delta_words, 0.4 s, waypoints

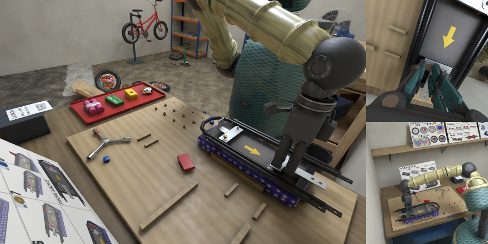R 262 321 324, 1 100 0, 66 0 75, 17. Camera 415, 3 56 83, 100 -5 0

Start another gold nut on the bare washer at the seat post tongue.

R left 3 up 8 away 3 open 5
